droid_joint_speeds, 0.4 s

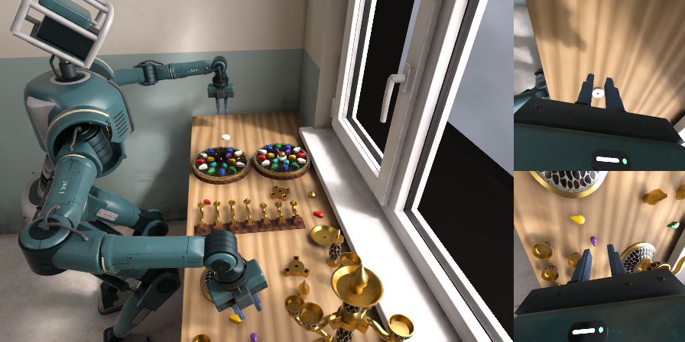R joints 100 106 -104 90 -89 72 -108, 318 -634 798, 25 -1 -97, 97 2 25, 29. L joints 67 46 -60 70 -109 96 88, 554 364 783, 1 -1 -100, 94 -35 1, 21. Torso joints 263. Base. Camera 158 -1090 1505, 30 76 -57, 93 -36 0

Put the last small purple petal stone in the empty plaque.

[0.01, -0.13, -0.48, -0.22, 0.13, -0.48, -0.05, 0.73, 0.00, 0.00, 0.00, 0.00, 0.00, 0.00, 0.00, 0.81, 0.001, 0.000, 0.000, 0.000]
